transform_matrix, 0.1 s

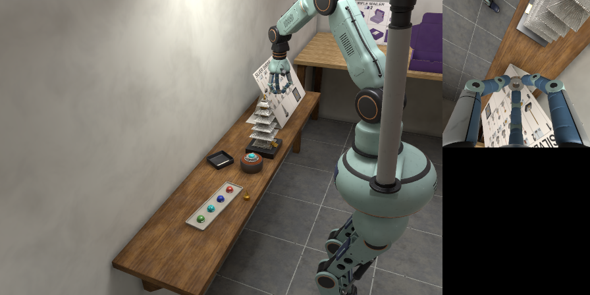R 427 -292 227, -1 0 -100, 100 0 -1, 22, tips 0 -20 146, 17 9 146, -16 9 146. Base. Camera -70 1236 961, 39 -74 -54, -90 -44 -5
matrix: -0.004 1.000 -0.007 0.427 1.000 0.004 0.000 -0.292 0.000 -0.007 -1.000 0.227; gripper: 0.022; thumb: 0.000 -0.020 0.146; index: 0.017 0.009 0.146; middle: -0.016 0.009 0.146
base: 0.000 0.000 0.000

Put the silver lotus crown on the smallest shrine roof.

matrix: -0.004 1.000 -0.009 0.434 1.000 0.004 0.007 -0.250 0.007 -0.009 -1.000 0.255; gripper: 0.008; thumb: 0.000 -0.013 0.143; index: 0.008 0.004 0.142; middle: -0.007 0.003 0.142
